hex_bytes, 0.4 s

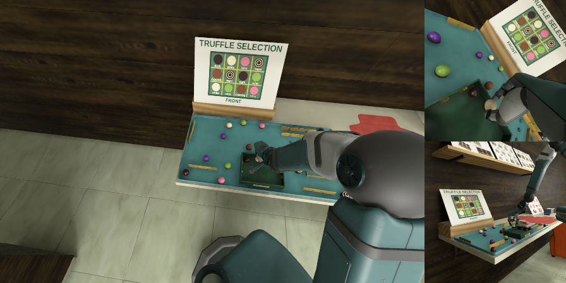R 208 717 360, 13 99 1, -13 0 99, 12, tips 15 28 124, 15 67 126, 7 44 65. Base. Head 55 58. Camera 797, 0 85 53, 100 0 0

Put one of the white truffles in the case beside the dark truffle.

806801857800800800FFF800800800800800800800800800800800800800800
